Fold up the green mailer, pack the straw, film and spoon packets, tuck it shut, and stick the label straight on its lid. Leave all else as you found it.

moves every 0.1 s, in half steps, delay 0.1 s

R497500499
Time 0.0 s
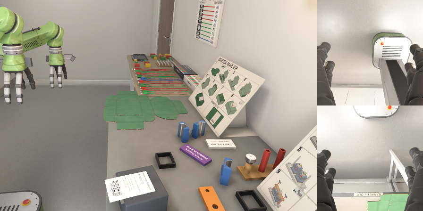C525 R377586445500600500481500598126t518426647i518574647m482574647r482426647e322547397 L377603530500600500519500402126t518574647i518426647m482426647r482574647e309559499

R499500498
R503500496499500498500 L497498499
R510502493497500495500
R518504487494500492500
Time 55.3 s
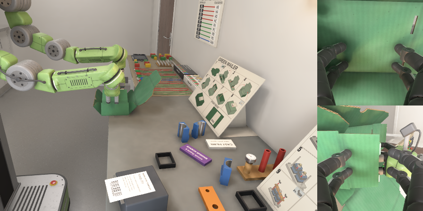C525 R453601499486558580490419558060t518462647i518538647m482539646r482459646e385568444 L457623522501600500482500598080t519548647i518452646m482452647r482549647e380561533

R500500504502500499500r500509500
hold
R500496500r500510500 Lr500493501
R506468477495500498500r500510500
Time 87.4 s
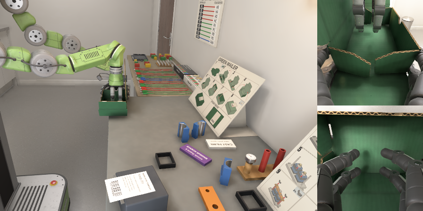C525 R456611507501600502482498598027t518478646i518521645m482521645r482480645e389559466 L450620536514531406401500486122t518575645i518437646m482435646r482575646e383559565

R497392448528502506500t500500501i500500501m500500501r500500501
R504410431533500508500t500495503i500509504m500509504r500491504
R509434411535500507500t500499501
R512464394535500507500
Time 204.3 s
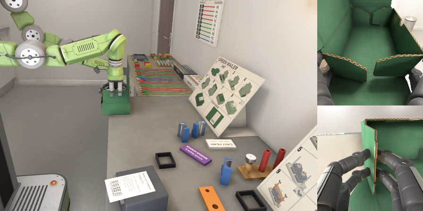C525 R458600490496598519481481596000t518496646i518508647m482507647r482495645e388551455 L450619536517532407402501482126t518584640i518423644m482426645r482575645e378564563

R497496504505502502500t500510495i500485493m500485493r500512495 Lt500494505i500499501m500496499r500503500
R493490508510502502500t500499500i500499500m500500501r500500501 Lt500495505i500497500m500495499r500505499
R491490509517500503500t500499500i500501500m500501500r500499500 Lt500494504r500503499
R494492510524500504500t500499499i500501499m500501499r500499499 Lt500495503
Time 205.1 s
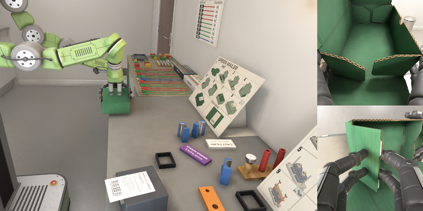C525 R457598494492589545484454588013t518486647i518515647m482514647r482484646e387552450 L450619536516532407401500483126t518581643i518418643m482419643r482580643e379563564

R495498507541498506500t500489500i500509499m500509499r500491500
R496500504539498507500t500496500i500503500m500503500r500494500 Li500502501
R496504502539500507500t500501500i500499500m500499500
R496504502537500506500t500503500 Lt500499501
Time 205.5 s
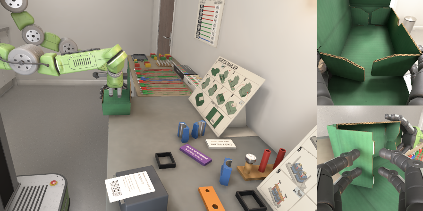C525 R456597496488573567486432572029t518477646i518522646m482521647r482475646e387554446 L450619536517532407402500483126t518578644i518418642m482419643r482580643e379564563

R496504504531500505500t500503500r500500501
R494500505522500505500r500501500 Lt501500500i500503502
R498510492504500500500r500504500
R502526472483500497500 Lt500499500
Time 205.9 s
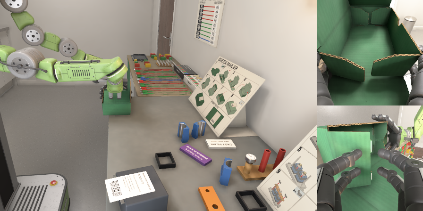C525 R456597497486561578489421560025t518480646i518521646m482520646r482475646e387556444 L450619536517532407402500482126t519580643i518418642m482419643r482580643e379564563

R505534455471500496500r500503500
R506532445471500496500t500505498i500491497m500491497r500506498 Li500503501
R506534457487500497500t500499500i500499500m500499500r500501500 Li500503501
R503540479510500502500m500502501r500500501 Lt500500501i500503501
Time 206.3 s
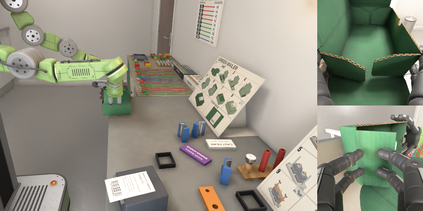C525 R458605487488574567486432572017t518483645i518516645m482515645r482482645e388557443 L450619536517532407402500482126t519579643i518420643m482419643r482580643e378564563

R497538499527500505500i500504502 Lt500500501
R495530509534500505500i500503502m500505502 Lt500499500
R495520512537500506500i500502501 Lt500499500
R496514506534500505500i500502501m500503501
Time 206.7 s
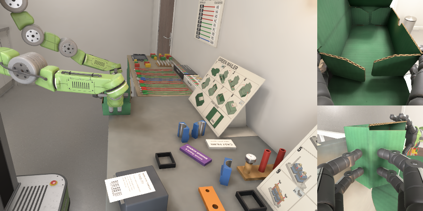C525 R458610488485557581490418556024t518480646i518520647m482520647r482480646e391560440 L450619536517532407402500482126t519581643i518420643m482419643r482580643e378564563

R497506504524502504500m500502501
R496502502
Rm500499500
hold
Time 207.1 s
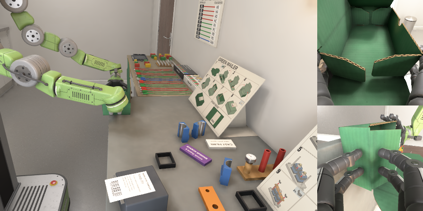C525 R458611488484547587492412546025t518480646i518521647m482522647r482480646e393561439 L450619536517532407402500482126t519581643i518420643m482419643r482580643e378564563

Ri500500501m500498499
R499510503i500499500m500497499 Lt500498501
R501522502
R501532502
R501536502 Li500502502
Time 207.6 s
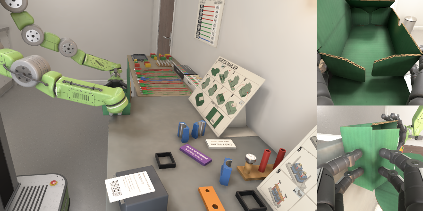C525 R458613488484547587491412546028t518480646i518524648m482524647r482480646e394562439 L450619536517532407402500482126t519580643i518420643m482419643r482580643e378564563

R501528502i500494499m500494499
R499516503498498501500i500491498m500491498 Li500502502
R499498503487498500500i500488498m500488498
R498482505474500497500i500486497m500486497 Lt499500500i500504502
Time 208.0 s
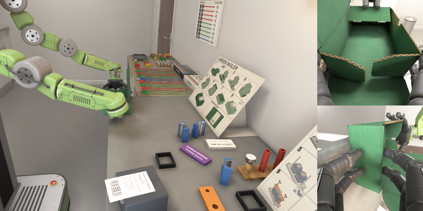C525 R458616488484547587491412546033t518480646i518528648m482528648r482480646e395562439 L450619536517532407402500482126t519580643i518417643m482419643r482580643e379564563

R497482508464500495500i500486497m500486497 Li500505502
R495490507462500494500i500489497m500489497
R495500507459500494500i500491498m500491498
R495506507459500494500i500493498m500493498
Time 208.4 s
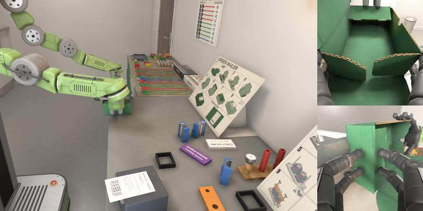C525 R458613489486567573487425565023t518480646i518519646m482518646r482480647e390560443 L450619536517532407402500482126t518580643i518420644m482419643r482580643e378564563

R495508509459500494500 Lt501500500
R495512509460500495500i500495499m500496499 Li500503501
R494516510460500495500i500497500m500497500
R495520507460500495500i500498501m500498501
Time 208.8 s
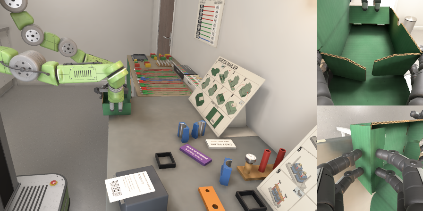C525 R458613490490582556484443581020t518480646i518516645m482516644r482480647e388559446 L450619536517532407402500482126t518580643i518420643m482419643r482580643e379564563

R495520507459500494500i500499501m500499501 Li500502500
R496516504459500494500m500499501 Li500501500
R496512504459500494500i500499500
R496512504459500494500i500499500m500499500 Li500499500
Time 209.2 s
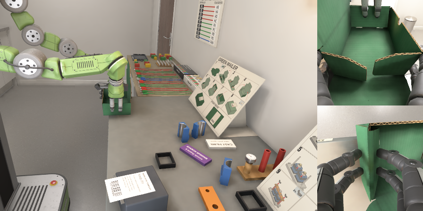C525 R458616491494595532482468593022t518480646i518518646m482518646r482480647e387559452 L450620536517532407402500482126t519581643i518422643m482419643r482580643e378564563

R495512507461500493500i500499500m500499500 Li500498500
R496512504461500493500i500497500m500497500r500502500
R496508502472502494500t500507498i500490497m500489497r500511497 Li500499500
R498502496t500514495i500481492m500480492r500521492
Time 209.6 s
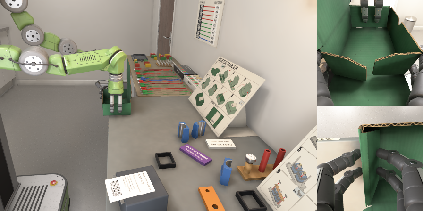C525 R458619492499600505481495598022t518479646i518517646m482518647r482480647e387558458 L450620536517532407402500482126t519581643i518420643m482419643r482580643e378564563

R498500492497500499500t500522490i500471485m500470484r500532484
R499498489t500526487i500466480m500465479r500537479
R499498489r500536479
R499496494t500518491i500475486m500475485r500530483 Li500501500
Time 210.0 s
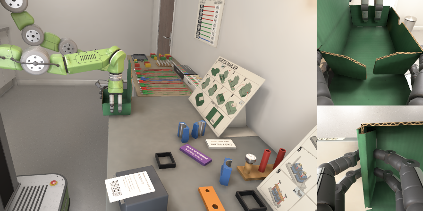C525 R458619490500600499481501598003t518488643i518507642m482507643r482488644e387558459 L450620536517532407402500482126t519581642i518418643m482419643r482580643e378564563

hold
R499496498i500475485 Li500502500
Ri500474484m500474484
hold
